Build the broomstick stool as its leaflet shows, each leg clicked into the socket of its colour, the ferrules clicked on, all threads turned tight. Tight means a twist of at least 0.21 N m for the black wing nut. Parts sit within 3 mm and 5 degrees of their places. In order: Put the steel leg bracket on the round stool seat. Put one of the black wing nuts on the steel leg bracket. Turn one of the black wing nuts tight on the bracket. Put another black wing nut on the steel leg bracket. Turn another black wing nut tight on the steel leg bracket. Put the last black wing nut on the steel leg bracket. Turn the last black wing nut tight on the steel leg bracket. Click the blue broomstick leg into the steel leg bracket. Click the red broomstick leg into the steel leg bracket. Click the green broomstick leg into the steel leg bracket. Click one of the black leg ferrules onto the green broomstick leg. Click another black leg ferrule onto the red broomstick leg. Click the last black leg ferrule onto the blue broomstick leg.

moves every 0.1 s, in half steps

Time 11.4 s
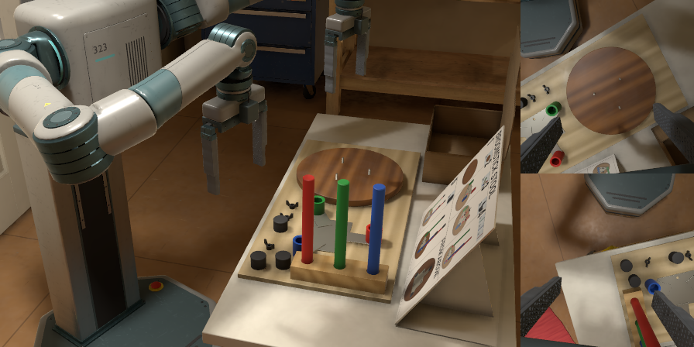C530 R485673543500600500561500579128e425623485 L549667647500600500561500579128e534612729

R497498499 L497498499
B502497505
B506491517
B513481534
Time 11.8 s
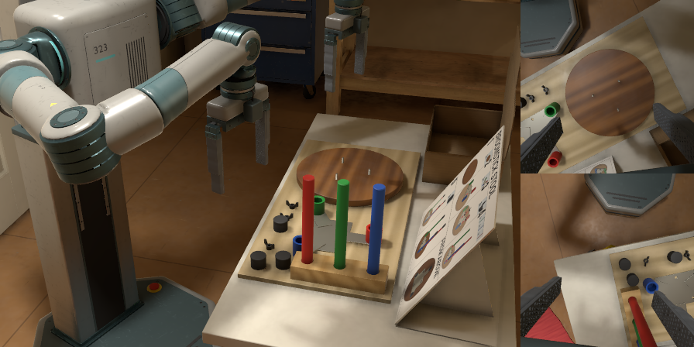C530 R488673544500600500559500581128e428623484 L548667649500600500559500581128e532612730

B520473549
B525467560
B527464566
B527463569
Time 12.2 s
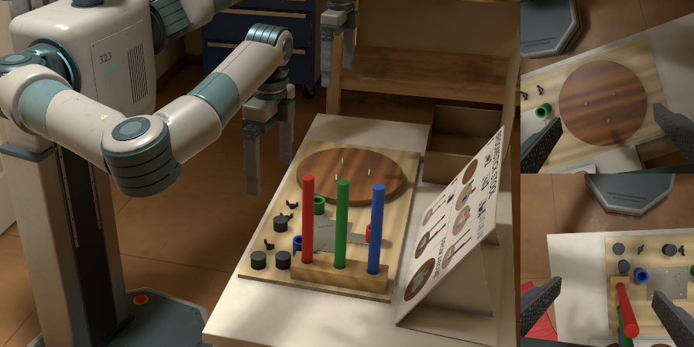C530 R503673543500600500543500590128e453624476 L544667658500600500543500590128e514612735

B526465566
B523469558
R496498502 B518475546
B512484532
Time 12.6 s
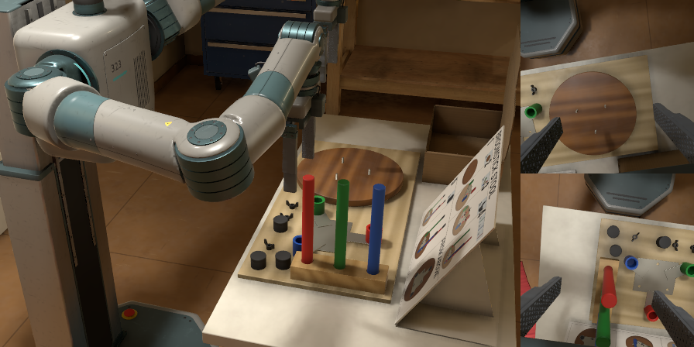C530 R517673547500600500528500596128e480623472 L538667667500600500528500596128e495612738

B505493515
hold
hold
hold
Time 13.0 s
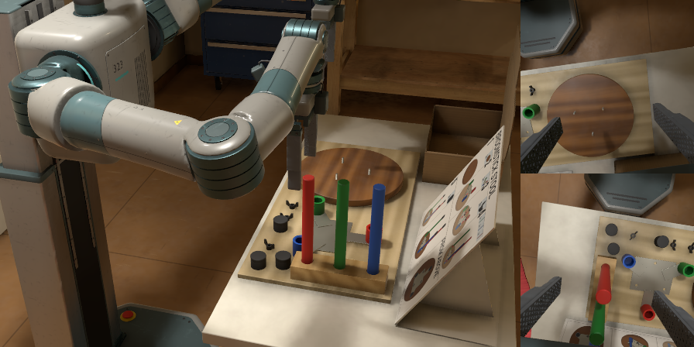C530 R517673548500600500527500596128e484623472 L537667668500600500527500596128e492612739

hold
hold
R476496492e489484487 L496510484500500500460
R448490486e475468472 L493524468500498500460
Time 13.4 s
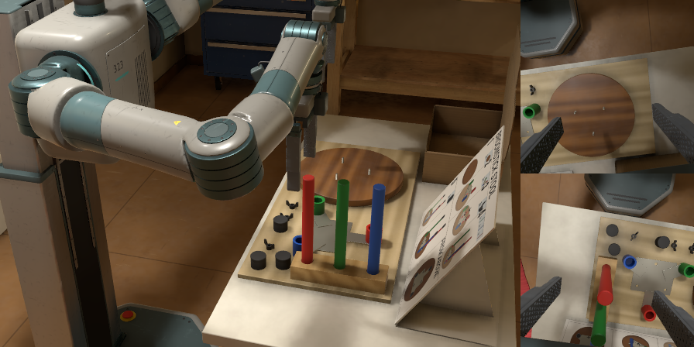C530 R516673547500600500527500596128e483623472 L537668667500600500527500596110e492612739

R408484472e456464453 L489544443500494500460
R380480457e440472438 L485560420500488500465
R363478436e421482421 L484576401500480500500
R362476417501502502500e398484408 L483586390500472500500
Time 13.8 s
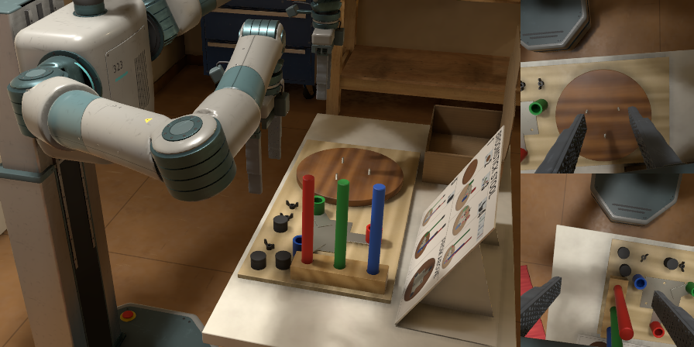C530 R496670539501600500527500596128e473617461 L536680653499600500519500598060e500612732

R373474393 L484590387500468500500
R384474379 L483590385499466498500
R392474368499502503500 L483590385499464498500
R395474365 L483590385499464498500e581526393
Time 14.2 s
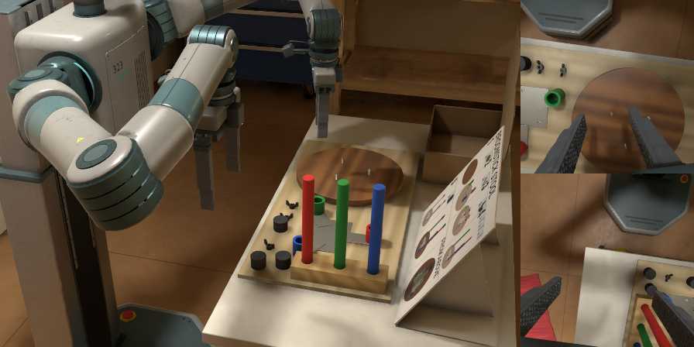C530 R477666518501600500528499596128e450616443 L533696633500600501498499600060e515614717

R398474363 L484592387499466498500e576532388
R399474365500502500500 L485590389497468499500e568538386
R404474369 L486586395497474499500
R408476378 L486576404497480499500
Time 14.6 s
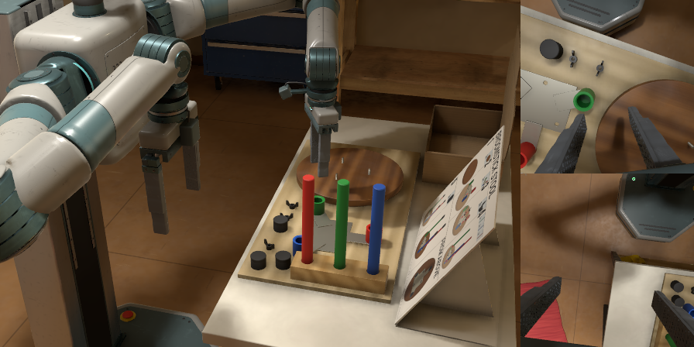C530 R460662495501600501529499596128e414619431 L531712614500600501479499598060e528620697

R424478401 L488560426
R445484429 L492544448499494498500
R470490461 L496524473
L499510489
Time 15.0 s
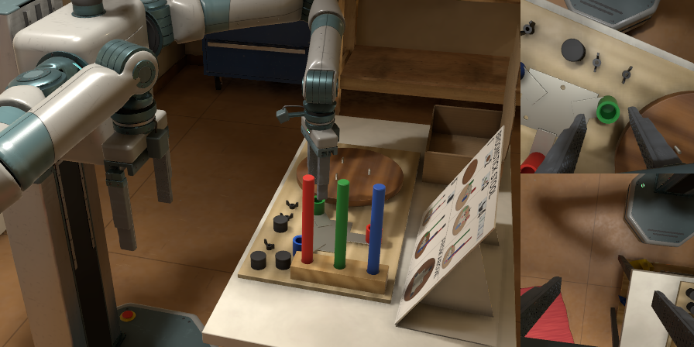C530 R451659483501600501529499596128e392622430 L530719605500600501475499597060e533626685

R496496497
L499498503498500501500
hold
hold
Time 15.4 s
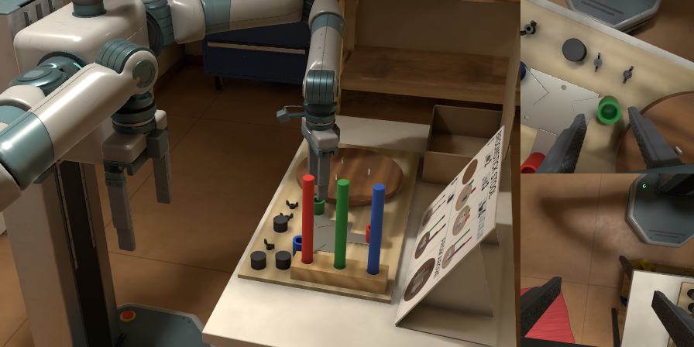C530 R451659483500600500529499596128e392622430 L530719604500600500475500597060e533626685

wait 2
R498498505
R498496505 L498498505
R498496505
hold
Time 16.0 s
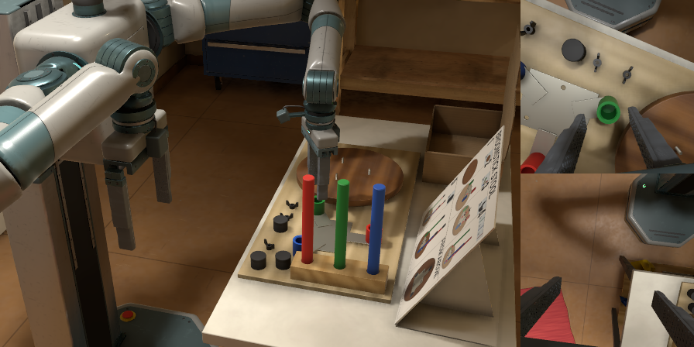C530 R451659483500600500529500596128e392622430 L530719605500600500475500597060e533626686

hold
hold
L499516503
L499536503
L498556505
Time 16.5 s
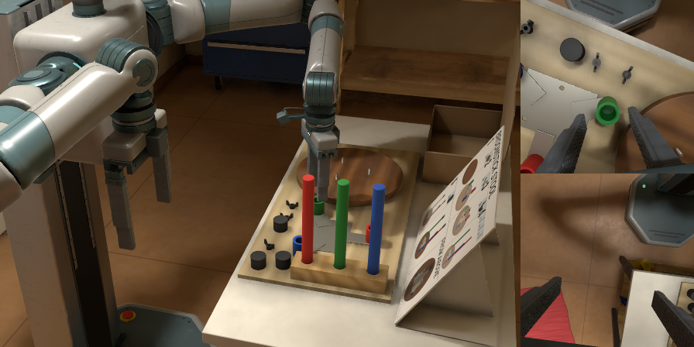C530 R451659483500600500529499596128e392622430 L530722605500600500475500597060e533628686

L499564503e503536492
L499556503
L498540501
L499520503
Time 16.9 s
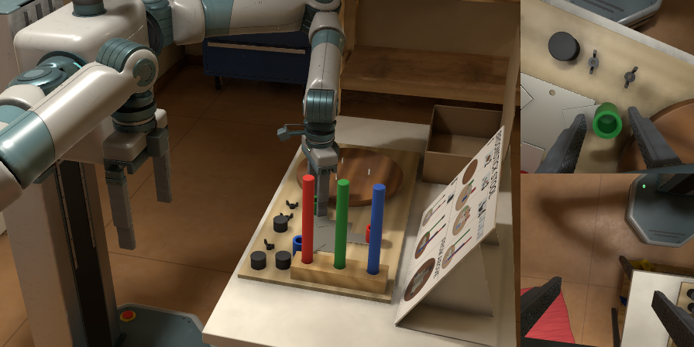C530 R451659483500600500529499596128e392622430 L530732605500600500476500597060e533634684

L498508501
hold
L499500503500500500460
L499498503500500500460
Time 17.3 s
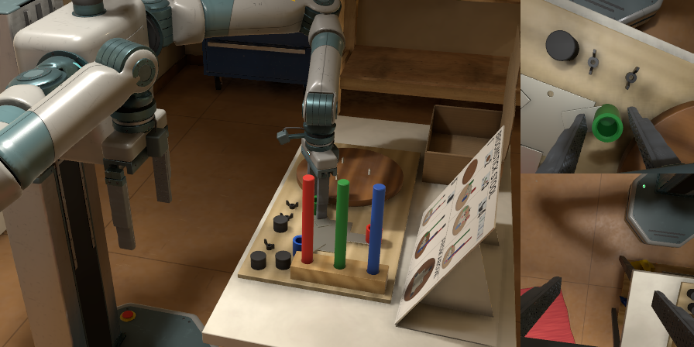C530 R451659483500600500529499596128e392622430 L530733605500600500476500597045e533635684

L499498503500500500460
L498498501500500500490
L498498501500500500490
L498498501500500500490
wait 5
L500480504
L505458511500504500500
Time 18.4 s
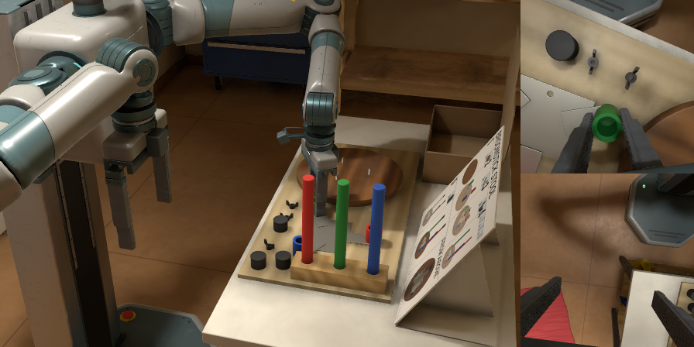C530 R451659483500600500529500596128e392622430 L530733605500600501475499597037e533634684

L527436531499522498500
L552426550495546498500
L577436565495568498500
L592456564496582500500e478468554
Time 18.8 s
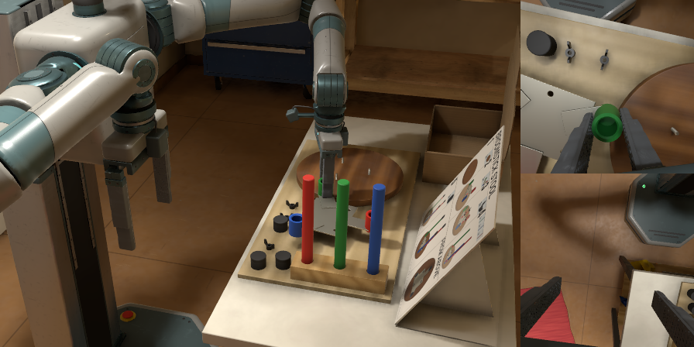C530 R451659483500600500529499596128e392622430 L537722613499600501500499600037e530627692

Re506496499 L598476549497590499500e487480531
L597488532497594499500e494490514
L589492516495596498500e500498500
L581494506495596498500e506504486
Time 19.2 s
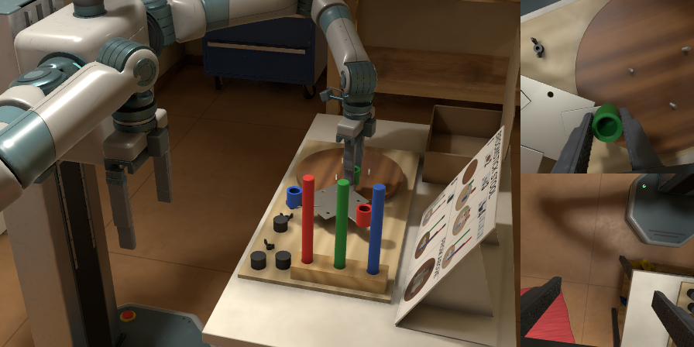C530 R451659483500600500529500596128e392622430 L554720620499600502554499584037e529624695

L572496497496594500500e507506483
L564496490496594500500e510508475
L555496484496594502500e511508472
L543494479496596502500e513506467
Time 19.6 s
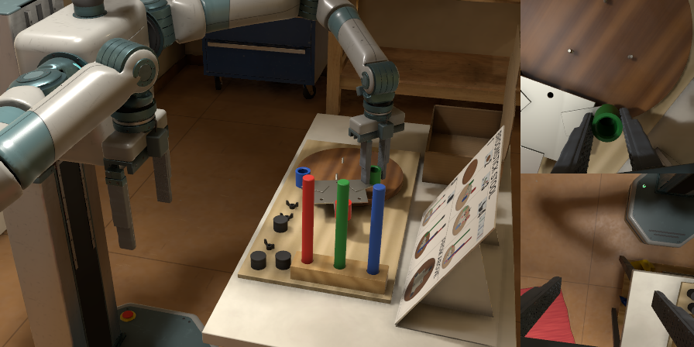C530 R451659483500600500529500596128e392622430 L566720619501600501592499540037e531625691

L530492474499596503500
L516494474499594503500
L503494474499594503500
L493496477499594503500e507508479
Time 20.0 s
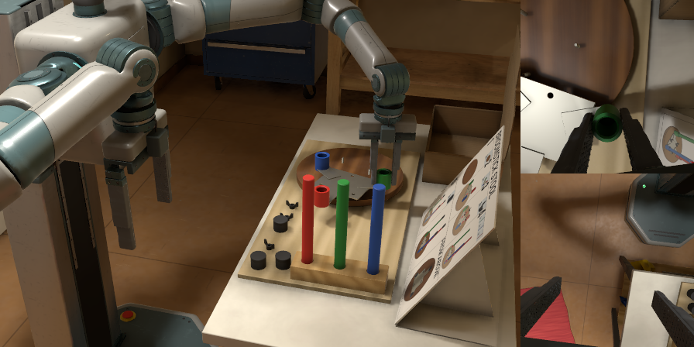C530 R451659483500600500529500596128e392622430 L571720614501600501598499482037e533626686

L481496480500596504500e505504484
L471494486500594504500e504500487
L460494495501594506500e500500500
L453494508501592506500e496500513
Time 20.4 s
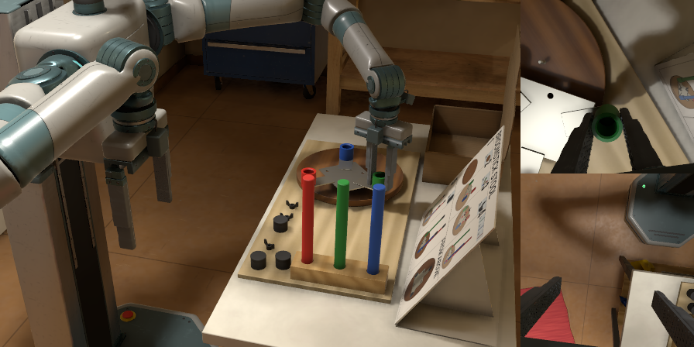C530 R451659483500600500529499596128e391621430 L567720611501600499571499430037e533626686

L453494532503586505500e490498529
L459494552503576505500e485494541
L474494560504554504500e481494547
Re509506500 L486496554504530504500e485496537
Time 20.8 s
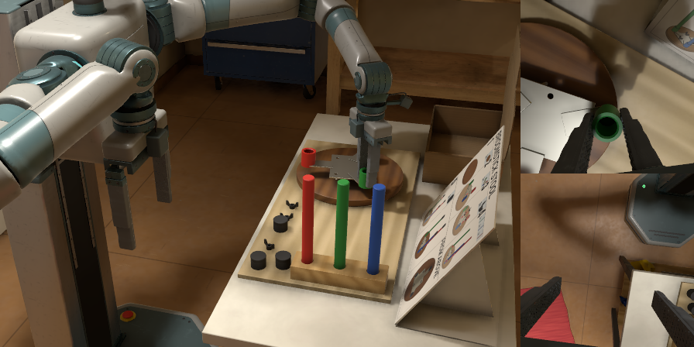C530 R451659483500600500529500596128e392622430 L560720618500600499531499405037e530626694

L497494535506512504500e493496517
Le499496503
hold
L496496502504500500500
